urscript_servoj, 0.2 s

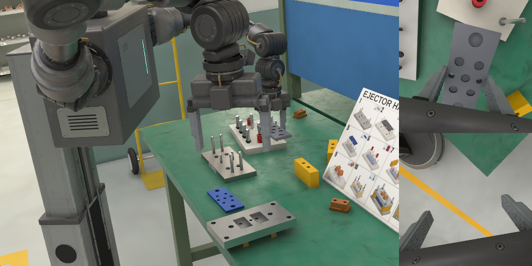R joints 149 51 -136 123 -76 31 -112, 410 -389 1222, 0 0 -100, 99 -13 0, 110. L joints 90 60 -114 109 -67 -7 75, 435 423 929, 0 0 -100, 88 47 0, 58. Torso joints 835. Base. Camera 533 -1219 1568, -20 91 -36, 98 17 -11
servoj([2.6082, 0.8939, -2.3682, 2.1433, -1.3279, 0.5367, -1.9473]) # right
rq_move(0) # right
servoj([1.5701, 1.0464, -1.9882, 1.8947, -1.1727, -0.1248, 1.3114]) # left
rq_move(121) # left
set_torso([0.835])
set_base([0.000, 0.000, 0.0000])

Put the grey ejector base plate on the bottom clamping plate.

servoj([2.6052, 0.8938, -2.3692, 2.1398, -1.3267, 0.5343, -1.9501]) # right
servoj([1.5730, 1.0446, -1.9870, 1.8937, -1.1760, -0.1218, 1.3128]) # left
rq_move(141) # left
set_base([-0.052, 0.000, 0.0015])
